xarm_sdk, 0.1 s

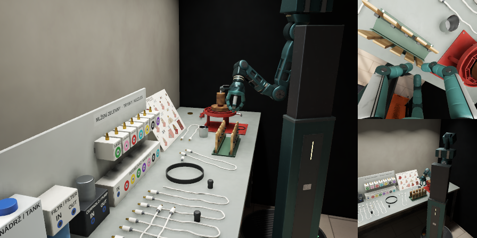R 100 325 204, 9 7 -99, 90 -44 5, 22, tips 0 -20 150, 16 9 150, -16 9 150. Base. Camera -1422 967 637, 94 -20 -29, -21 -98 -1
arm.set_servo_cartesian([100.4, 325.3, 204.4, 177.3, -6.1, 64.0])
arm.set_gripper_position(124)
arm.move_thumb(0.0, -20.3, 150.4)
arm.move_index(16.2, 9.3, 149.7)
arm.move_middle(-15.9, 9.2, 149.8)
base.move(0.0, 0.0, 0.0)

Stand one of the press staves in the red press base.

arm.set_servo_cartesian([48.6, 329.1, 173.3, 176.5, -6.6, 82.2])
arm.set_gripper_position(194)
arm.move_thumb(0.0, -25.3, 152.2)
arm.move_index(21.8, 13.1, 152.0)
arm.move_middle(-21.5, 13.0, 152.1)
